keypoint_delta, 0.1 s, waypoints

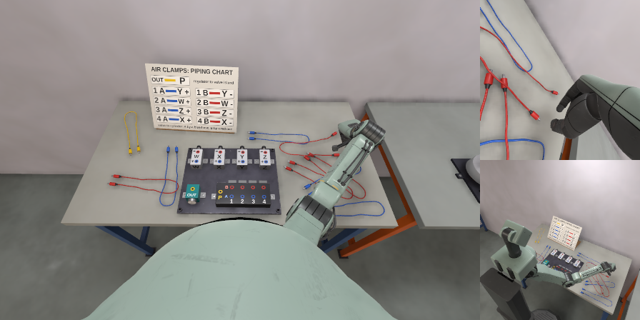R 457 731 576, 35 94 4, -6 -3 100, 9, tips 20 35 149, 21 75 150, 8 52 89, -13 48 80. Base. Head 0 56. Camera 822, 0 83 56, 100 0 0

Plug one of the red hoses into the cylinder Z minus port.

R454552499570459498570459507t500500500i500502500m500500501r500500500 B499500500 E499500
